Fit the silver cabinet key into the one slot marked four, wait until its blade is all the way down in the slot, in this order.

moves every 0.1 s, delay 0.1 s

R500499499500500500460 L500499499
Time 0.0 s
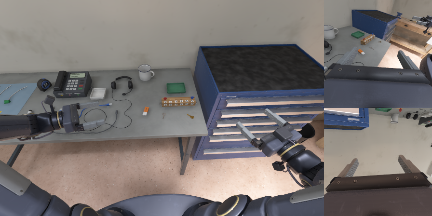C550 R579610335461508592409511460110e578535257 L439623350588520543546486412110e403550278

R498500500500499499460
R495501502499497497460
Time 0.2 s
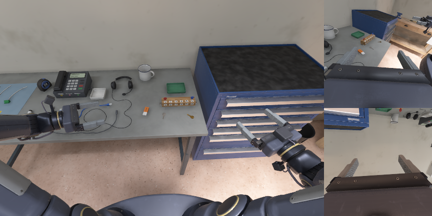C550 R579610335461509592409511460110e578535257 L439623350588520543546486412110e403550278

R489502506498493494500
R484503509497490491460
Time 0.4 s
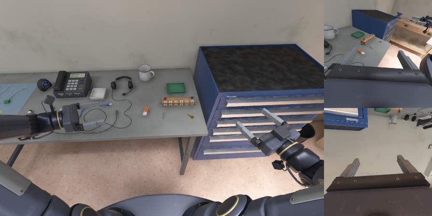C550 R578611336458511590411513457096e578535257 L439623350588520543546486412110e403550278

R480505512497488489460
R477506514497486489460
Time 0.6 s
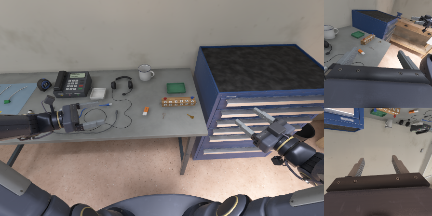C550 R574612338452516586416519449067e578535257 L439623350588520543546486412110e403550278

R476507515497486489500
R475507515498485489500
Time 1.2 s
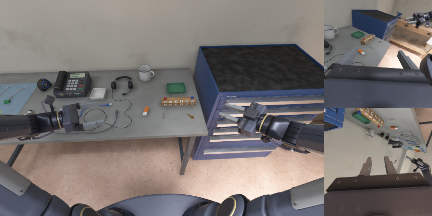C550 R557617349432534566444534425034e581536262 L439623350588520543546486412110e403550278

R470512519500485491500
R469513520501484490500
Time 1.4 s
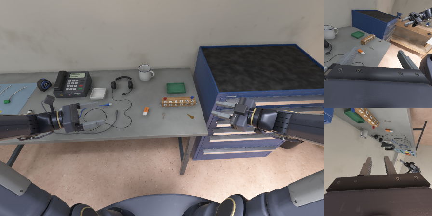C550 R551620353428539557455537419034e584538267 L439623350588520543546486412110e403550278

R468514521501484490500
R467516522501484491500
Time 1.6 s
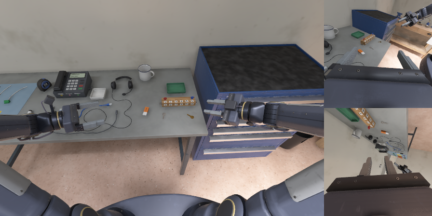C550 R544623358424544549468540414034e585540273 L439623350588520543546486412110e403550278

R467518523502484491500
R467519524503484490500
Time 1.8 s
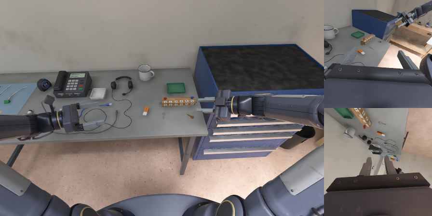C550 R537627363422549540482543411034e586543281 L439623350588520543546486412110e403550278

R467520523503485490500
R468521522502485490500
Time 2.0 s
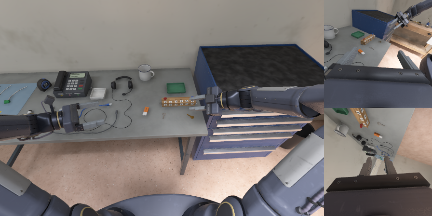C550 R529631368422554531496545411034e586546290 L439623349588520543546486412110e403550278

R471521521502485489500
R473521520502486489500
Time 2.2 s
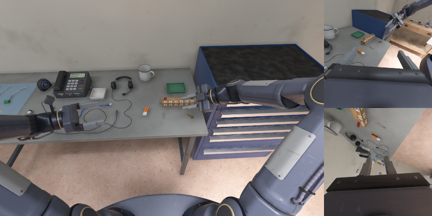C550 R523636373423559523509546412034e583550298 L439623349588520543546486412110e403550278

R475521518502486489500
R478521516501486489500
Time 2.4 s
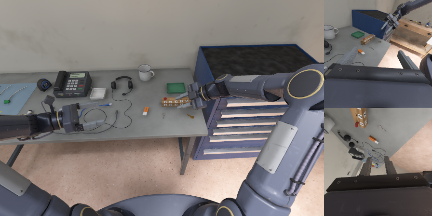C550 R517640377426565516523546414034e578553306 L439623349588520543546486412110e403550278

R480520514501485488500
R483519512501485488500
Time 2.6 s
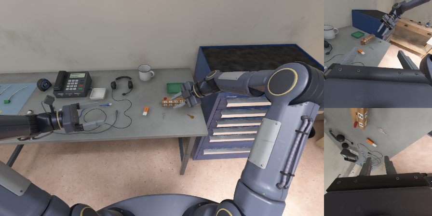C550 R512645381430571508536544418034e573557313 L439623349588520543546486412110e403550278

R486518510500485489500
R487518509499485489500
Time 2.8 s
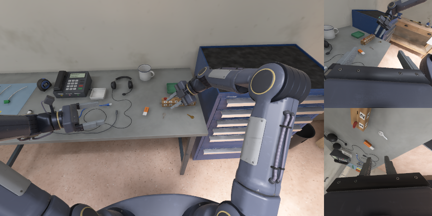C550 R509649383436577501549541423034e567560318 L439623349588520543546486412110e403550278

R490517508498486489500
R491516506498486489500
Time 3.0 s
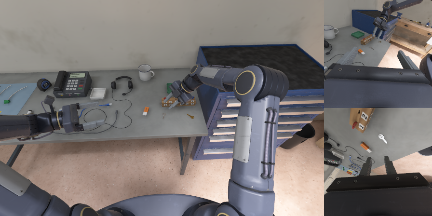C550 R506653385443582493560536428034e560565323 L439623349588520543546486412110e403550278

R493515505498485489500
R494514503497484490500
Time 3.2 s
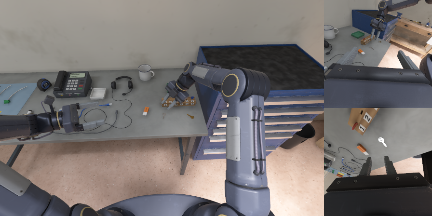C550 R504657387451586486570529435034e554569327 L439623349588520543546486412110e403550278

R496513503496484491500
R497513502496485491500
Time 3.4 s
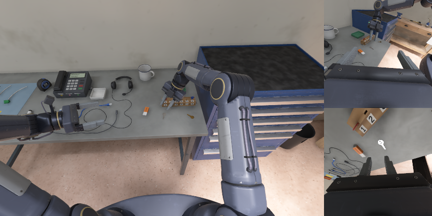C550 R503660387460589478580522443034e548575330 L439623349588520543546486412110e403550278

R498512501496485491500
R499512500495484491500
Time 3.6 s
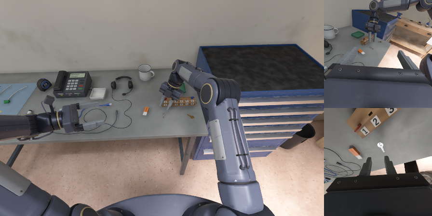C550 R502662388469591471587515452034e543582333 L439623349588520543546486412110e403550278

R500510500495485492500
R501508499496488493500
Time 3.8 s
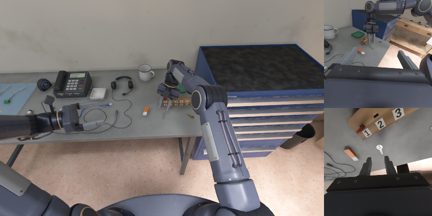C550 R502665388479591465592507462034e537590335 L439623349588520543546486412110e403550278

R502508498497491495500
R501510498
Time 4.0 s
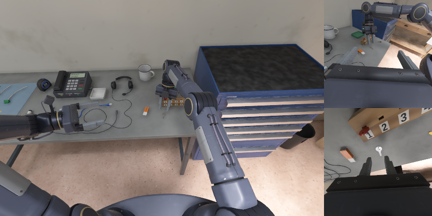C550 R502667388486591461595502470034e533599337 L439623349588520543546486412110e403550278

R501509498499498499500
hold
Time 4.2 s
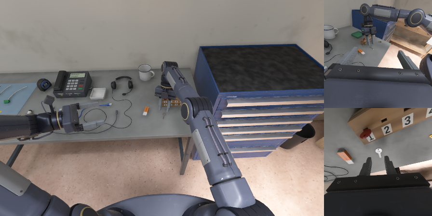C550 R502669388488591459596500473034e530606337 L439623349588520543546486412110e403550278

hold
hold
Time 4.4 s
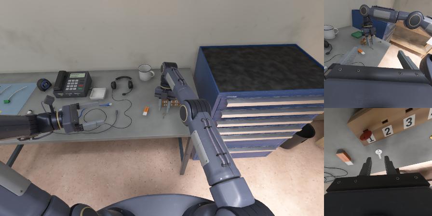C550 R502670388489591459596500473034e530609337 L439623349588520543546486412110e403550278

hold
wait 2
R502498497
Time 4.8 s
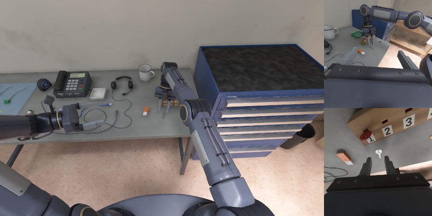C550 R502669388489591459596500473034e530608337 L439623349588520543546486412110e403550278

hold
hold
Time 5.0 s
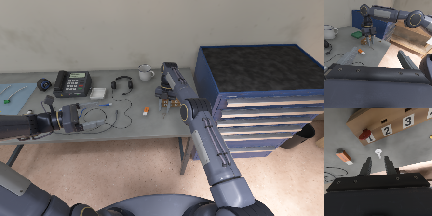C550 R502669388489590459596500473034e530607337 L439623349588520543546486412110e403550278

hold
R502503497
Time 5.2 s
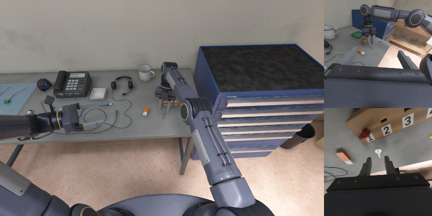C550 R502669388489591459596500473034e530606337 L439623349588520543546486412110e403550278

R502507496
R502509496
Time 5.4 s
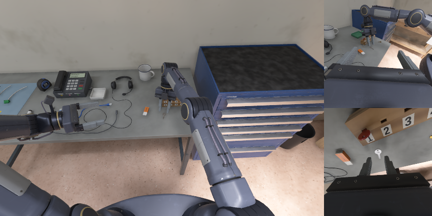C550 R502670388489590459596500473034e530606337 L439623349588520543546486412110e403550278

R501510496
R501510496500499500500
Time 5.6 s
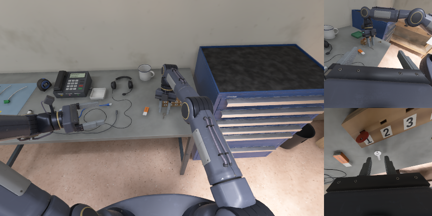C550 R503673387489590459596500473034e531605337 L439623349588520543546486412110e403550278

R501508497
R501506498
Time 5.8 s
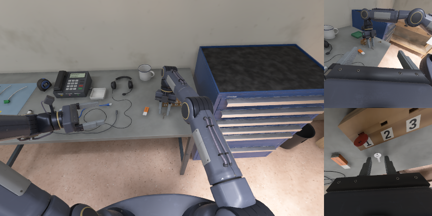C550 R502675387489590459597500474034e531605337 L439623349588520543546486412110e403550278

R501503498
hold
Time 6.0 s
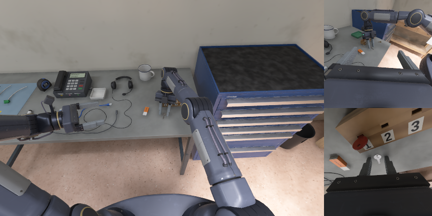C550 R503676387489590459597500474034e531606337 L439623349588520543546486412110e403550278

R501501499501500500466
hold
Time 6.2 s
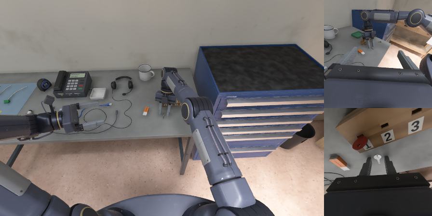C550 R503676387489590459597500474034e531606337 L439623349588520543546486412110e403550278

R501501499500500500500
hold
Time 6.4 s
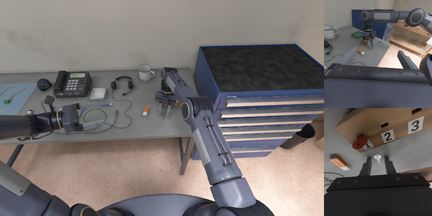C550 R503676387489591459597500474034e531605337 L439623349588520543546486412110e403550278

hold
hold
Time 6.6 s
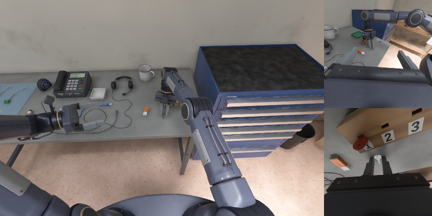C550 R503676387489591459597500474019e531606337 L439623349588520543546486412110e403550278

hold
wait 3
R501492498503500501500
